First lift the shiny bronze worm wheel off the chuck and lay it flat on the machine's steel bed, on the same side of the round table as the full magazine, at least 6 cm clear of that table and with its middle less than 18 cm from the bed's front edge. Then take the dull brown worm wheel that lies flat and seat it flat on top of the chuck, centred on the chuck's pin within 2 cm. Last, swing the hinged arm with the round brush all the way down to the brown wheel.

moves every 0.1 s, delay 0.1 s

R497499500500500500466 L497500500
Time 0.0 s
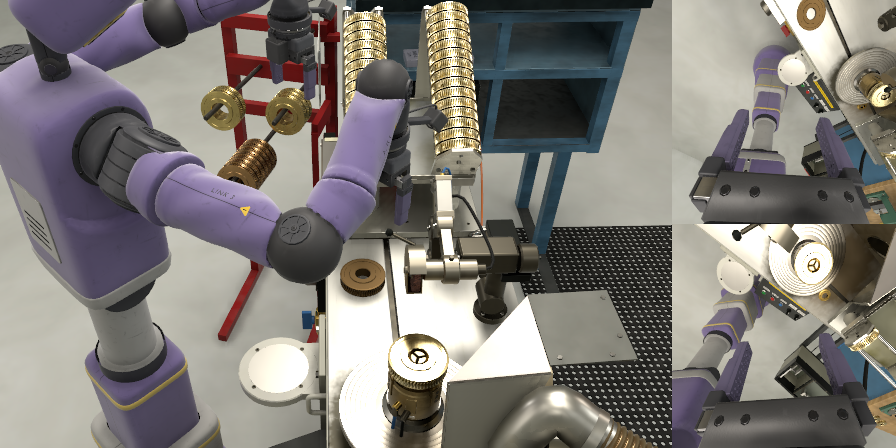C541 R516650427500600500572500431068e491626382 L483644499500600500572500431068e430616507

R499500499499499498500 L496499501
R502501499499498494500 L494497502
R504501499498498490500 L490495505e496495504
R505501499497497486500 L487493509e491490508
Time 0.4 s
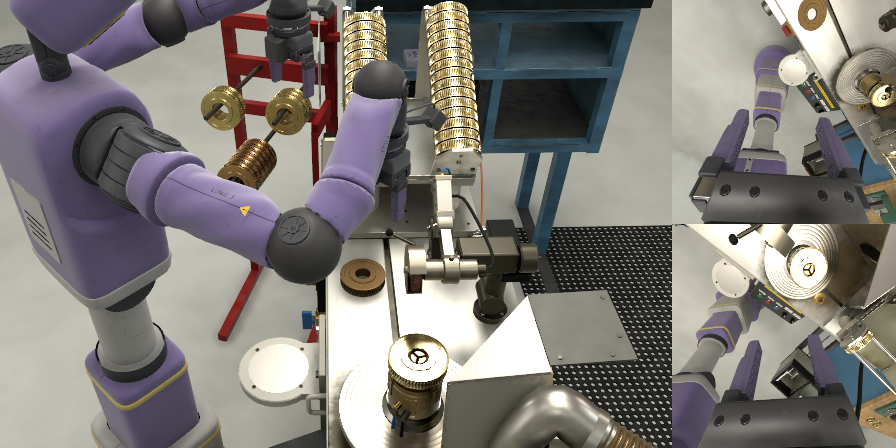C541 R518651427511599497573490433034e491626381 L481642501500600500572500431068e429615509

R506502500496496484500 L484490513e490489509
R508502499496495484500 L481488515e488489510
R508502499496495484500 L479488516e484487511
R508501499496496483500 L478486518e482484511
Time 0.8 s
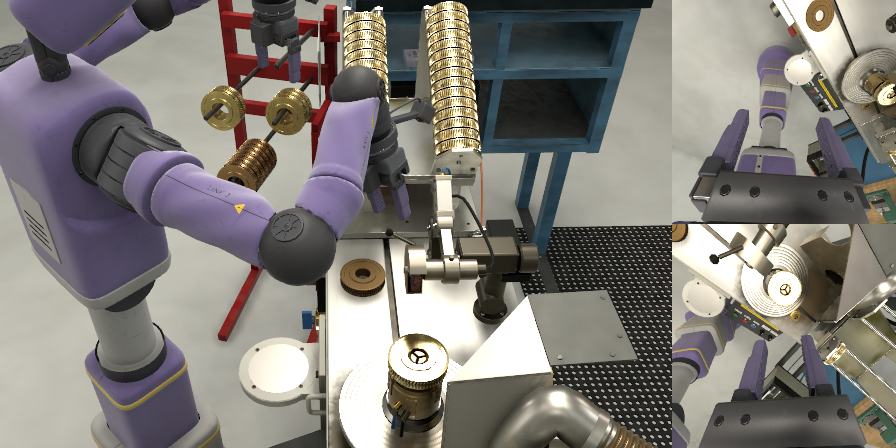C541 R521652427532594493573470439034e489624379 L474638507500600500572500431068e422610515

R508501499496496483500 L477485519e480485510
R508501499496496483500 L476485520e480484508
R508501499496495483500 L476485520e480483506
R508500499497495483500 L477485519e481484504
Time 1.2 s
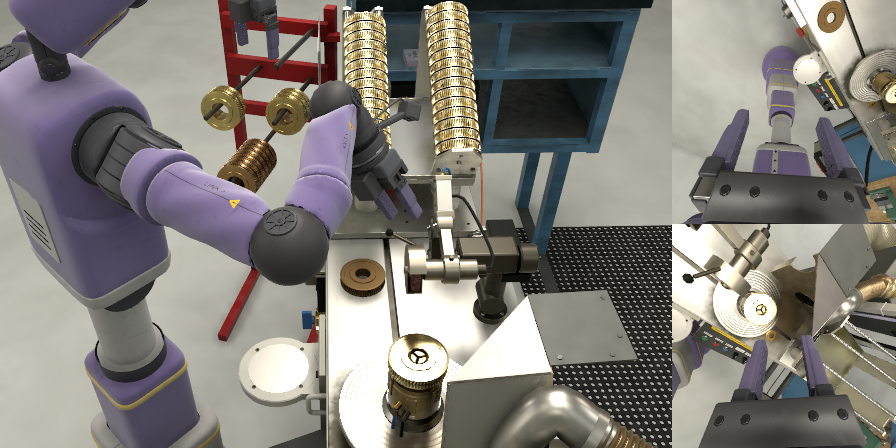C541 R526653427556582490566448446034e487621377 L465632516500600500572500431068e411603519

R508500500497496483500 L478486518e483486502
R508500500496496483500 L479487517e486488501
R508500500496495483500 L482489515e488490500
R507500500496495483500 L485490513e491490498
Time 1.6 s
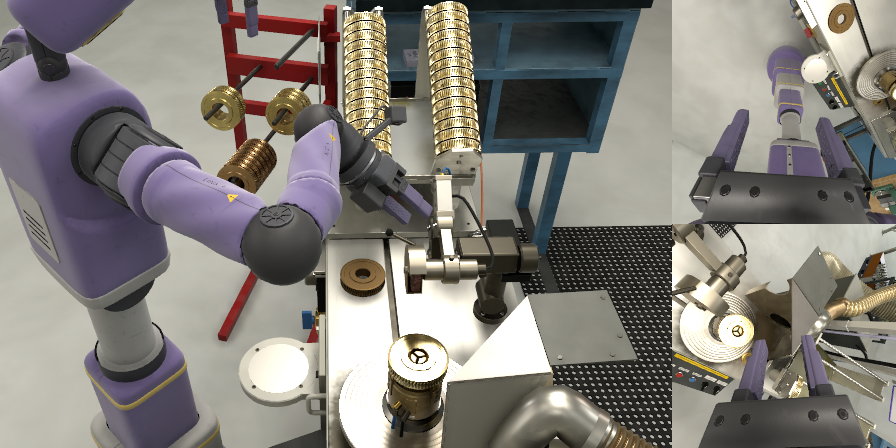C541 R531653427576564491554430454034e486620376 L457626524500600500572500431068e403597520

R507500499496496483500 L488492510
R507499499496496483500 L491495506
R506499500496495483500 L494498503
R506499501496495483500 L496499501
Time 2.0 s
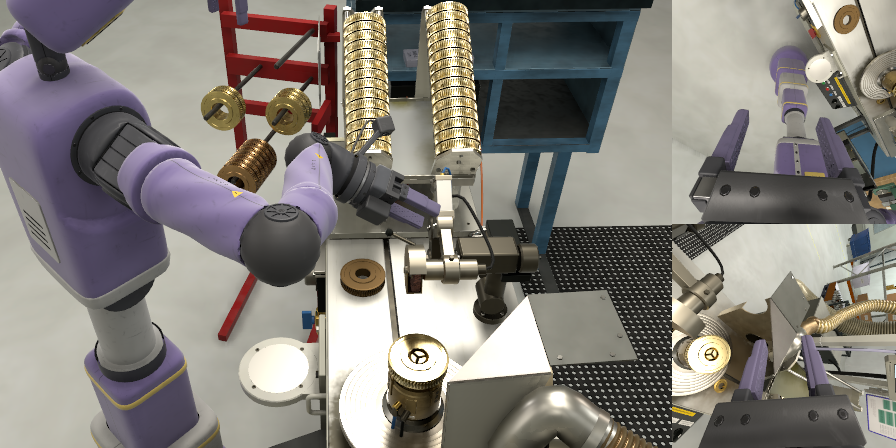C541 R534654427590542493537415462034e486621376 L454624527500600500572500431068e401595520

R506499500496496483500
R506499500496496483500
R504499501496496484500
R502498501495498486500
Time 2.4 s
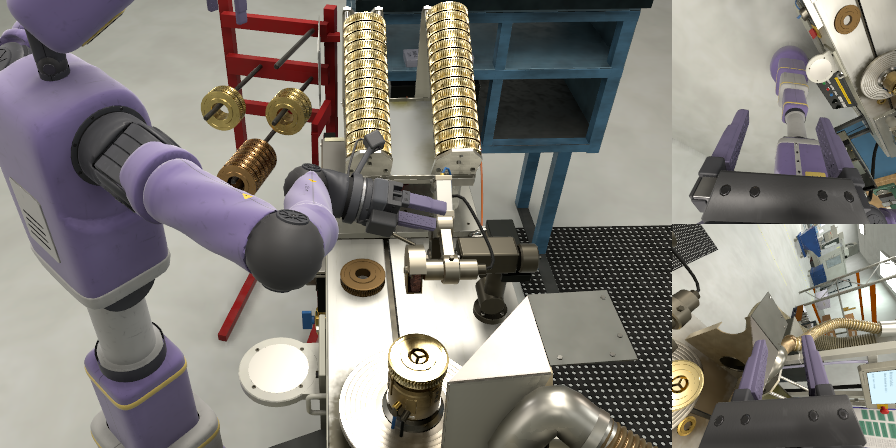C541 R538654427598518497516406469034e487624377 L454623527500600500572500431068e401595520

R500498501495500488500
R498497500495501489500
R496496501496503491500
R494496501496505493500
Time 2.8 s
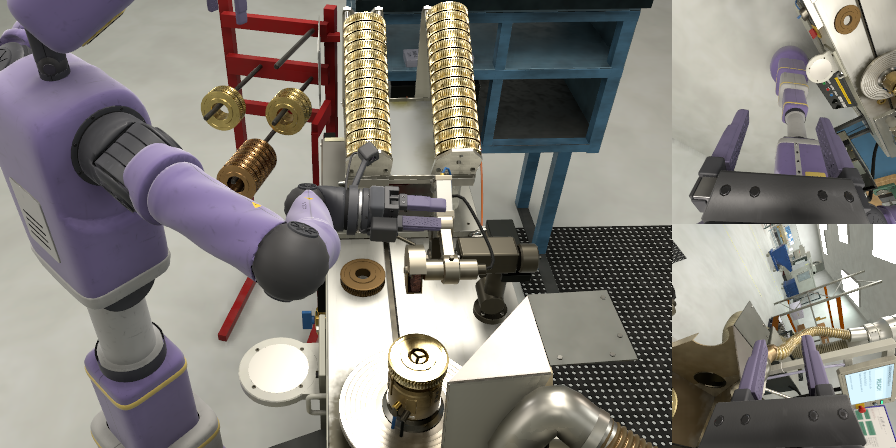C541 R538653428600502495500403476034e488630378 L454623527500600500572500431068e401595521

R492496501495507495500
R489496501495509496500
R487495501495510498500
R486493503495511499500e501529515
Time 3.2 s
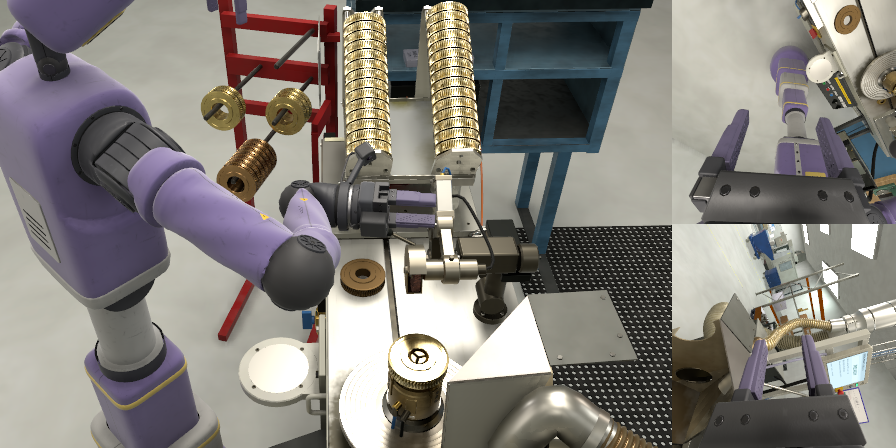C541 R533651429598495480492401486034e490638383 L454624527500600500572500431068e401595520

R489495501497509500500e495533510
Re490528504
Re487526500
R498499499e484528501
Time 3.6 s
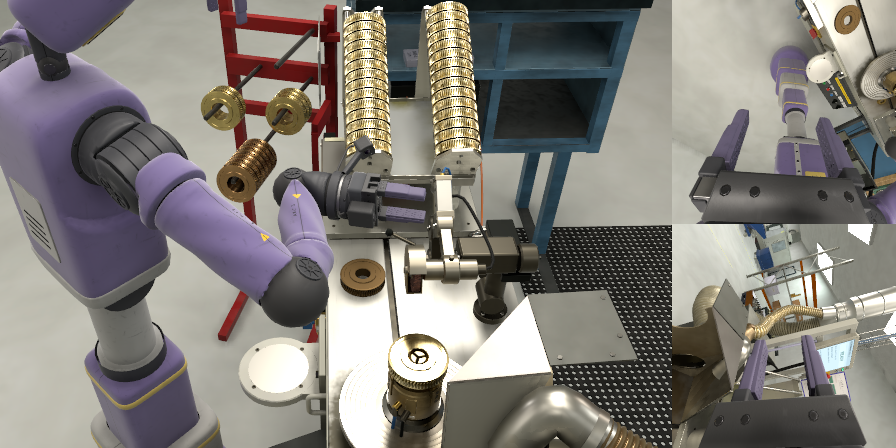C541 R532650429597495475492401488034e486650385 L454624527500600500572500431068e401595520

Re482529504
Re480531506
Re478532509
Re475532513
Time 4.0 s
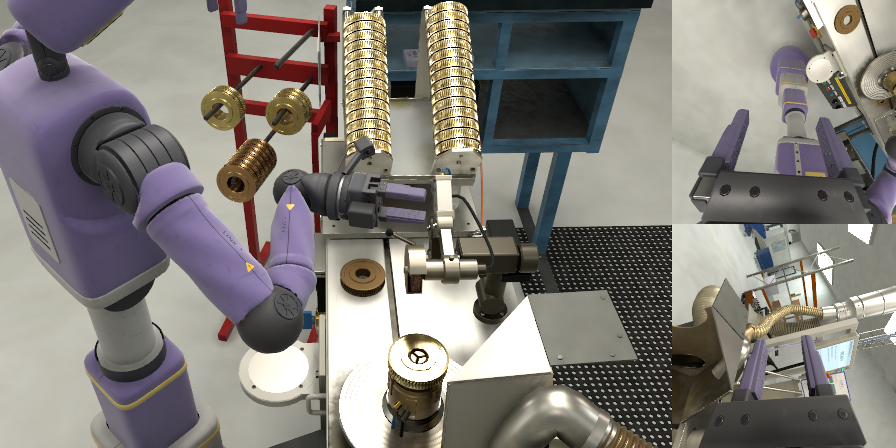C541 R532650429597495474492401488034e477663386 L454624527500600500572500431068e401595520

Re473531517
Re472529521
Re472527525
Re472524529
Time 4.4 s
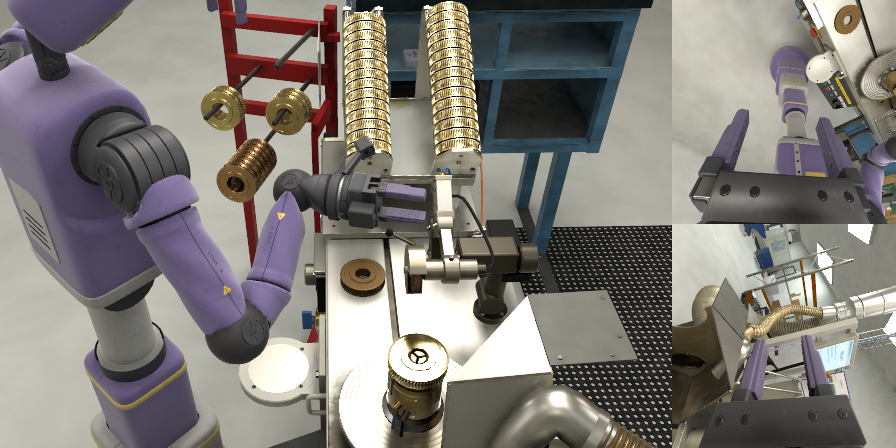C541 R532650428597495474492401488034e464676394 L454624527500600500572500431068e401595520

Re472520532
R497498500500500500500e474516535
R491496500499506501500e483511536
R483494501497513502500
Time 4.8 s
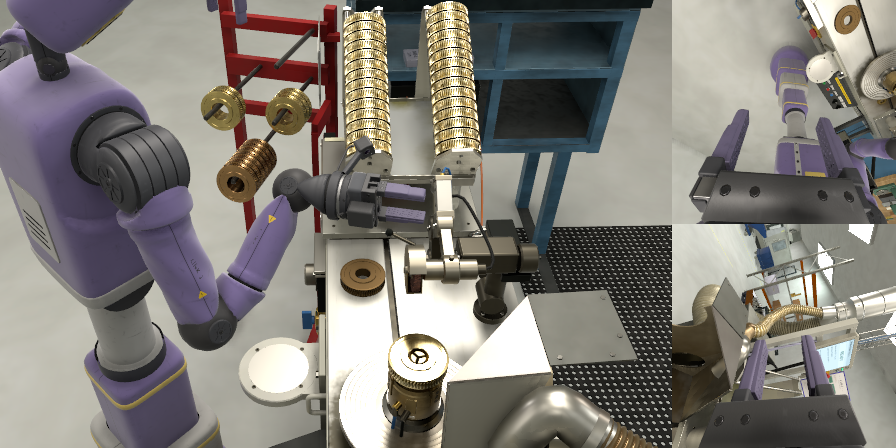C541 R530650428596496471493401489034e453683408 L454624527500600500572500431068e401595520

R480493502496517503500
R480493501496517504500
R481493501496516504500
R482493501496515503500
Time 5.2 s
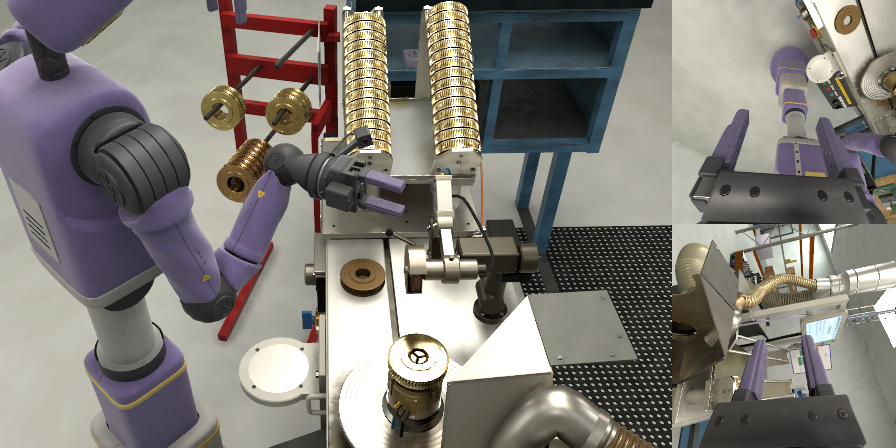C541 R522647429586499448497400497034e453683421 L453624527500600500572500431068e401595520

R486494500497512502500
R490496499499508502500
R494497499500504501500
hold
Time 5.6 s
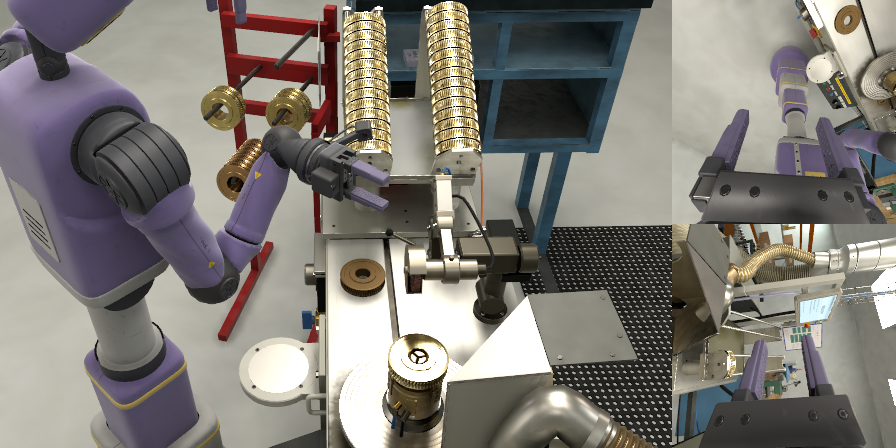C541 R518645430578500438500400500034e453682427 L453624527500600500572500431068e401595520

hold
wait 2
L498500498
R498500498 L497500497
hold
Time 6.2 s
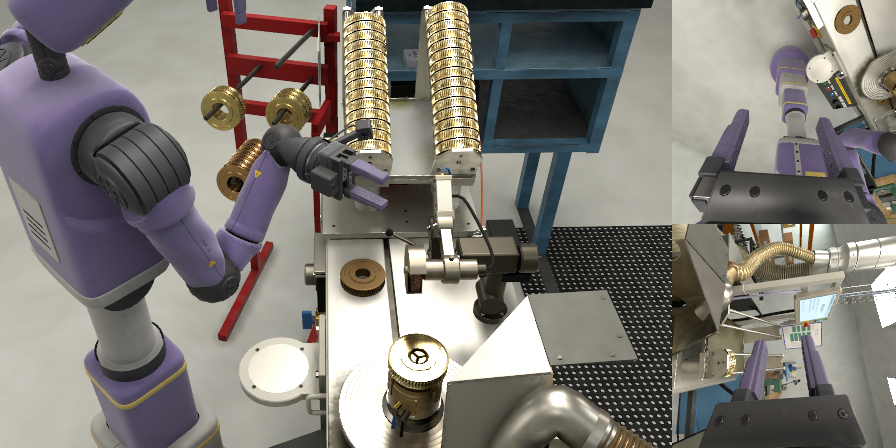C541 R518645430578500438500400500034e453683427 L453624527500600500572500431068e400595521

hold
hold
hold
R499501499 L499501499
R499504499e503504501 L499504499e504509501
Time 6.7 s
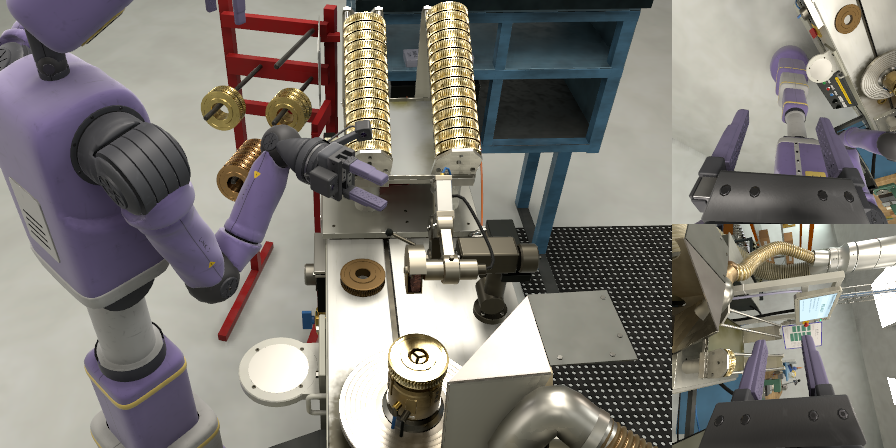C541 R518646430578500438500400500034e453683427 L453624527500600500572500431068e400595521

R499508499e503509502 L499509498e505517503
R499512499e503513502 L499513498e505521503
R499516499e502517502 L498516499e505524502
R499520499e501520502 L498520499e505527502
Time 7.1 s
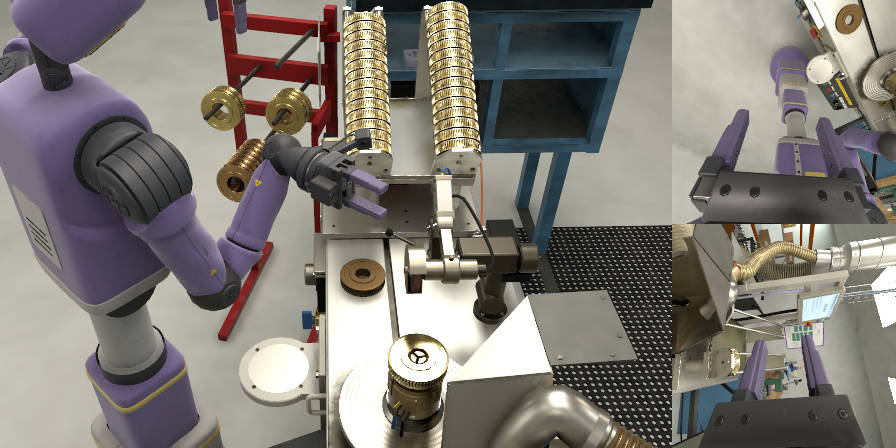C541 R518653430578500438500400500034e453688427 L453631527500600500572500431068e401604522

R499523498e500521501 L499523499e505529503
R499526498e499521499 L499526499e504531504
R499523499e501520500 L498524498e504528503
R499519499e502519502 L498520498e503523501
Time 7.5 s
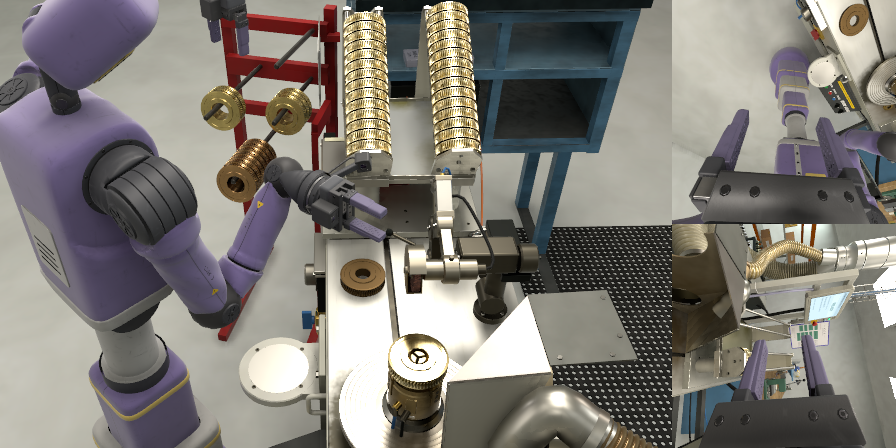C541 R518663429578500438500400500034e453698426 L453642527500600500572500431068e402617524

R499519499e502519503 L499519499e503521500
R499520499e502520503 L499520499e503521500
R499520499e502520502 L498520499e503522500
R499519499e502520502 L498519499e503521500
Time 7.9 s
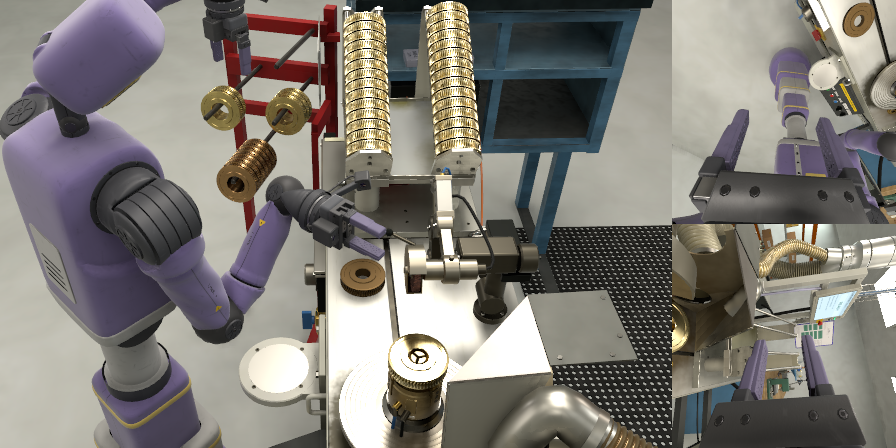C541 R518671429578500438500400500034e453707426 L453649527500600500572500431068e402626524

R499520499e502520502 L499520498e503521500
R499521499500501500500e501520502 L499521498e502521501
R499520499e502520502 L499520499e502521501
R499518499e502520502 L499519499e503520500
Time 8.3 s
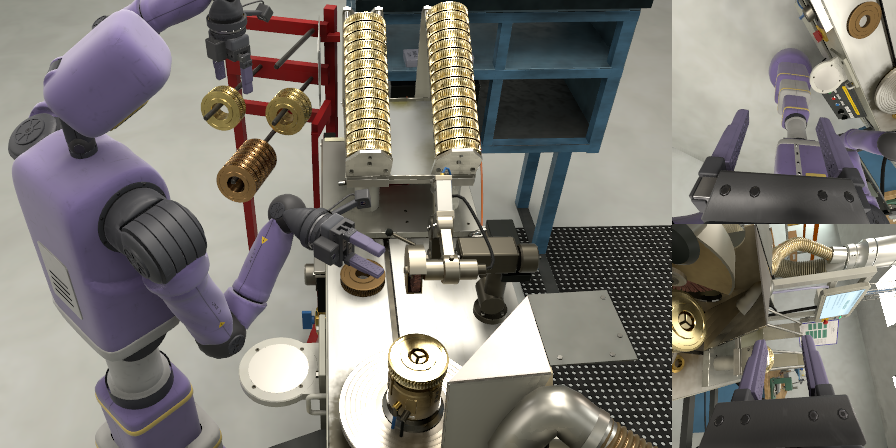C541 R518681429578500437500400500034e453716426 L453659527500600500572500431068e402635525

R499518499e502520502 L499518499e503520500
R499520499e501520501 L498520499e502521501
R499519499e501520501 L498520499e502521501
R499518499e502520502 L499519498e503520501
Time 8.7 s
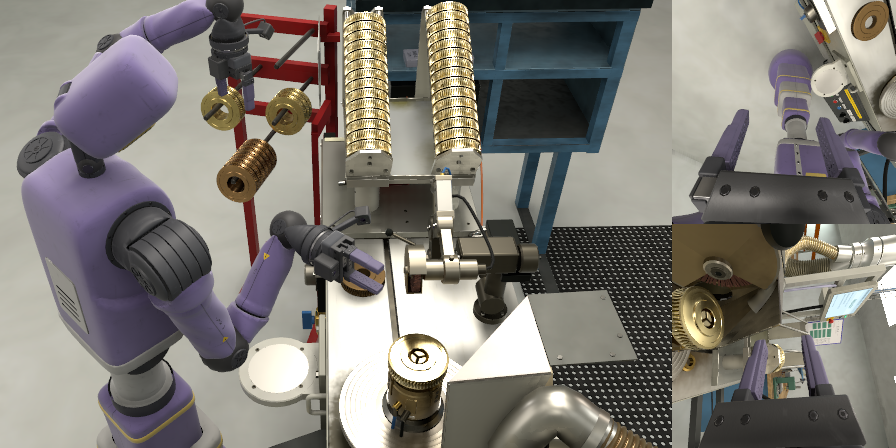C541 R518689429578500437500400500034e453725426 L453668527500600500572500431068e402644526

R499519499e501520502 L499519498e503520501
R499519499e501520502 L499519499e503520501
R499519499e502520501 L499519499e502520501
R499518499e502520502 L499518499e503520501
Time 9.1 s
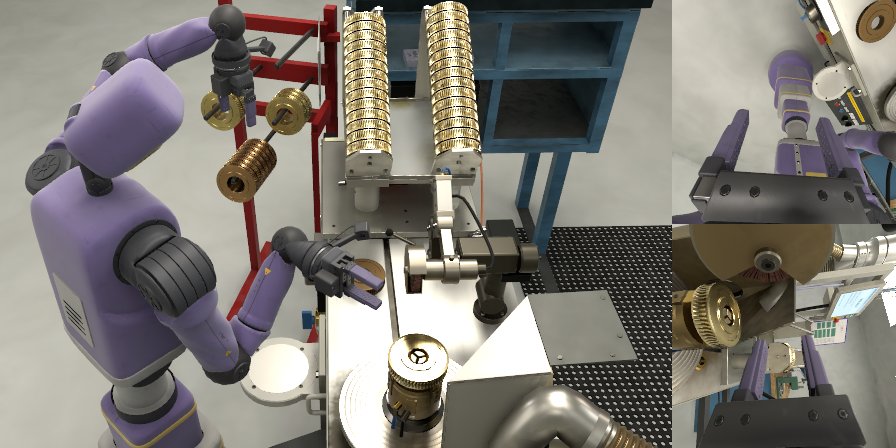C541 R518698429578500437500400500034e453734426 L453676527500600500572500431068e402653526

R499518499e502520502 L499518499e503520501
R499520499e501520501 L498520498e502520501
R499519499e501520502 L498520498e502520501
R499518499e502520502 L499518499e503520501
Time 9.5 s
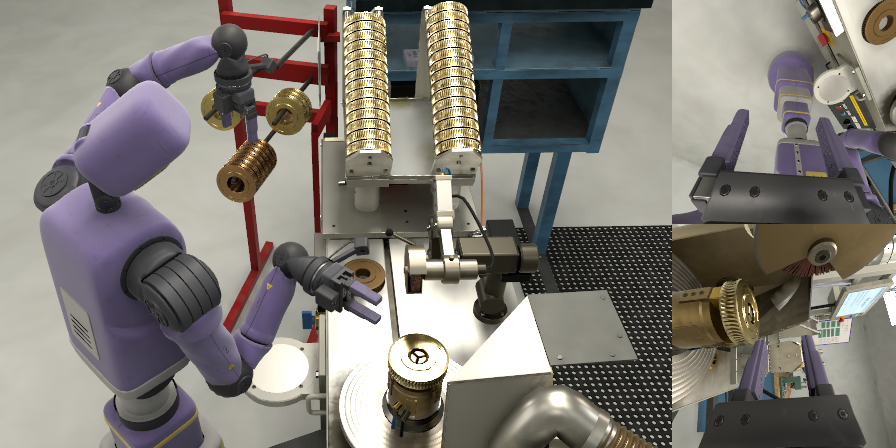C541 R518707429578500437500400500034e453743427 L453685527500600500572500431068e402661527

R499519499e502520502 L499519499e503520501
R499519499e502520502 L499519499e502521502
R499519499e502520502 L499519499e502521502
R499517499e502520503 L498517499e502519501
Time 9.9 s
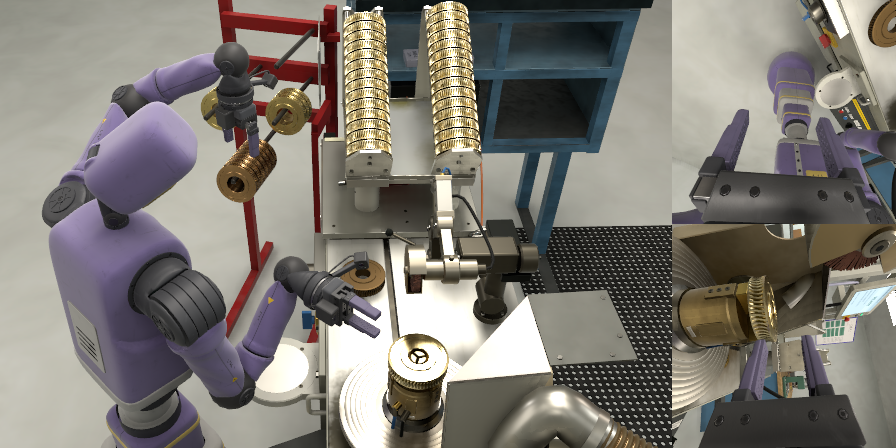C541 R518716429578500437500400500034e454752427 L453695527500600500572500431068e403670528

R499514499e504519505 L498514499e503518500
R499510499e505516504 L499510498e504514500
R499506499e503509502 L499506498e503509500
Re501503501
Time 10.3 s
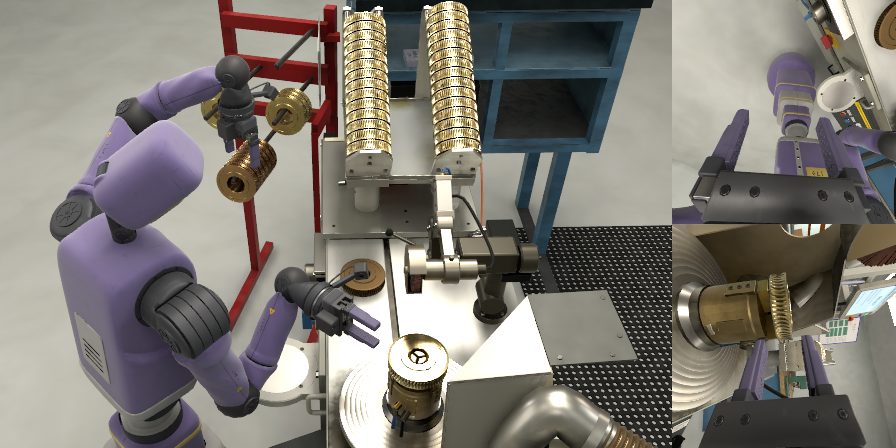C541 R518720429578500437500400500034e455759428 L453698527500600500572500431068e403676528

hold
hold
hold
R506499495500499500500
R512497491
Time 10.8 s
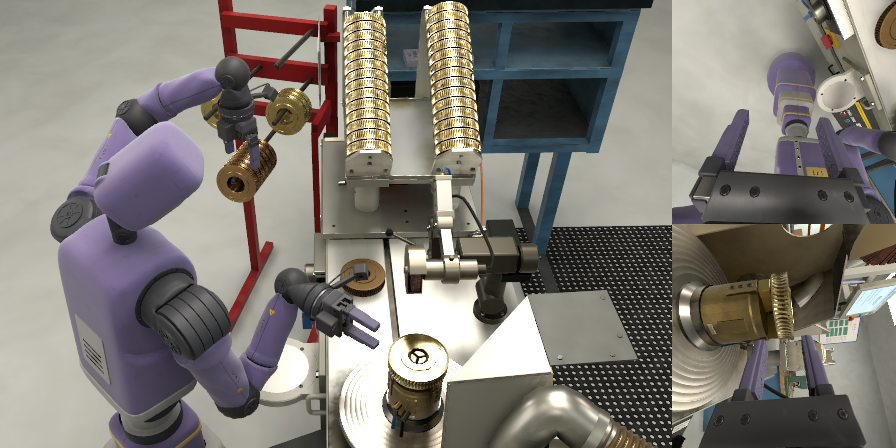C541 R519720429578500438500400500034e455759427 L453698527500600500572500431068e403676528

R513497489
R512498489
R511499490
R511500490
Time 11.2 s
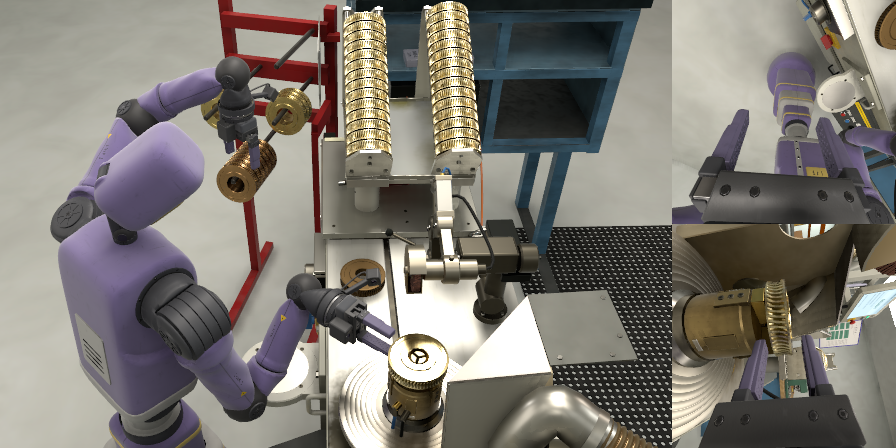C541 R525719424578500438500400500034e459758425 L453698527500600500572500431068e403676528

R510500491
R508499492
R504499495
hold
